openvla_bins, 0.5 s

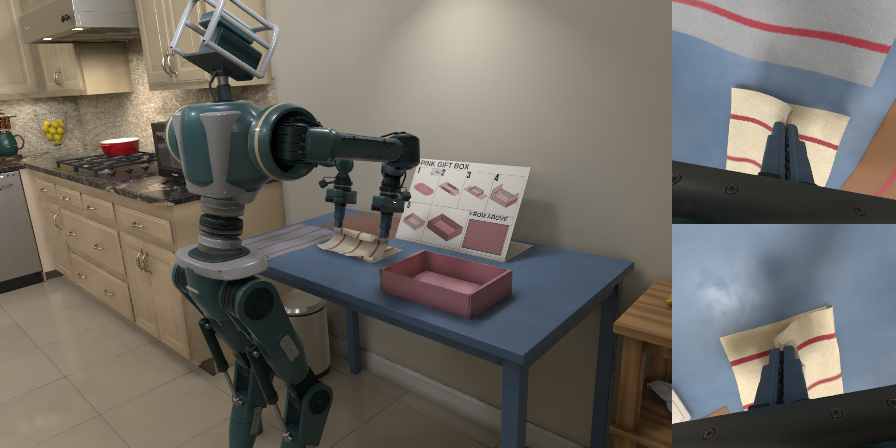R 157 32 1677, -11 99 11, -71 0 -70, 3. L 9 -1 1826, -11 99 10, 71 1 70, 2. Base. Camera 1374, -7 -96 -28

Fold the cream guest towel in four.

131 130 131 127 128 129 14 131 130 131 127 128 128 0 128 128 128
